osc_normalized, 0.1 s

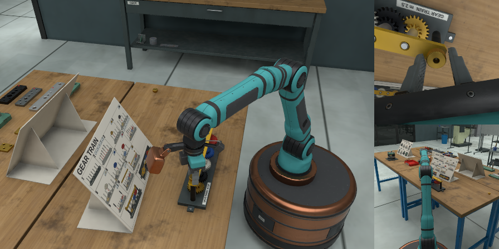R 550 668 984, 0 0 -100, -40 92 0, 36. Base. Camera 450 1477 1818, 12 -79 -60, -99 -15 0

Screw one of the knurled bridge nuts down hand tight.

[0.000, 0.000, 0.000, -0.006, 0.000, 0.330, 0.35, 0.000, 0.000, 0.000]
